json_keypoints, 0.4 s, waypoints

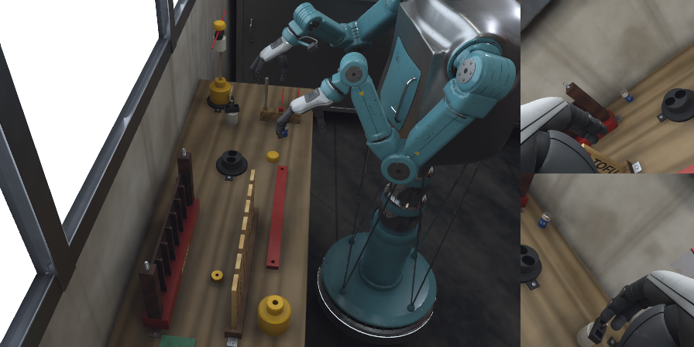R 444 -237 197, 0 0 -100, 100 7 0, 61, tips 15 9 124, 21 84 126, 4 85 125. L 398 97 245, 0 0 -100, -100 0 0, 96, tips 15 12 123, 21 -106 124, 4 -106 125. Base. Camera 635 1145 1065, -9 -73 -68, -100 9 4
{"right": {"points": [443.8, -236.9, 316.9, 403.7, -240.2, 196.9, 484.3, -234.5, 197.0], "thumb": [15.2, 8.6, 124.4], "index": [21.1, 84.1, 125.6], "middle": [4.1, 84.7, 125.4]}, "left": {"points": [398.1, 97.2, 364.6, 340.0, 97.2, 244.6, 456.0, 97.1, 244.5], "thumb": [15.2, 12.0, 123.1], "index": [21.2, -105.7, 124.2], "middle": [4.1, -106.2, 125.3]}, "base": [0.0, 0.0, 0.000]}

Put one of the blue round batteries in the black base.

{"right": {"points": [398.7, -196.6, 234.5, 369.7, -200.5, 114.6, 426.5, -192.3, 114.3], "thumb": [15.1, 15.8, 124.5], "index": [21.0, 75.9, 125.7], "middle": [4.1, 76.5, 125.4]}, "left": {"points": [398.1, 97.2, 364.6, 340.1, 97.2, 244.6, 456.1, 97.2, 244.6]}}
